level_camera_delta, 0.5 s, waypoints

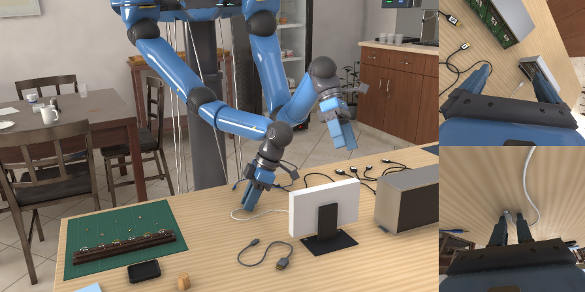R 48 549 973, -42 91 -5, 12 0 -99, 23. L 318 380 966, 18 82 -54, -55 -38 -75, 94. Camera 566, -2 35 94, 100 6 0

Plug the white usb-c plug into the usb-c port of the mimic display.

R501501502510491437501 L500500500
